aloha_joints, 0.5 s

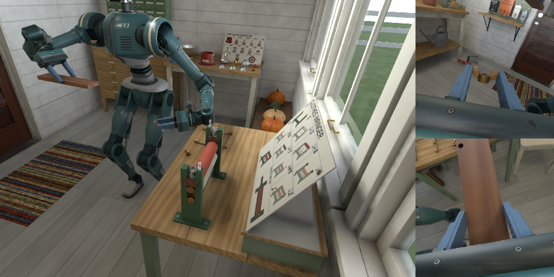R joints 68 31 -57 104 -89 78 -25, 448 -3 1032, 1 64 -77, 100 0 1, 57. L joints -21 40 27 84 -51 80 -94, 365 401 874, 56 -82 -12, -83 -56 2, 39. Torso joints 392. Base. Camera 1131 941 1360, -79 -33 -51, -40 91 4
[-0.360, 0.705, 0.472, 1.468, -0.893, 1.392, -1.641, 0.36, 1.180, 0.539, -0.987, 1.808, -1.548, 1.362, -0.431, 0.52, 0.392, 0.000, 0.000, 0.000]

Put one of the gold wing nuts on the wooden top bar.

[-0.359, 0.705, 0.471, 1.467, -0.893, 1.392, -1.640, 0.34, 1.180, 0.539, -0.987, 1.807, -1.546, 1.362, -0.432, 0.43, 0.392, 0.047, 0.008, 0.176]
